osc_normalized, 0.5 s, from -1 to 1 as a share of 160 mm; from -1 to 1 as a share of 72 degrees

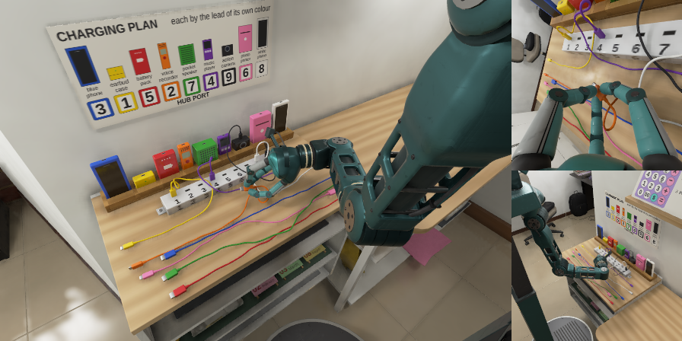R 446 4 74, 41 62 -66, -19 -65 -73, 10, tips 0 -9 149, 13 7 152, -14 8 152. Base. Camera 10 283 592, 61 -42 -67, -55 -83 1

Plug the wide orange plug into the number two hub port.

[0.187, 0.726, 0.104, -0.062, -0.261, 0.200, 1.00, 0.000, 0.000, 0.000, 0.000, 0.000, 0.000, 0.000, 0.000, 0.000, 0.000, 0.000, 0.000]
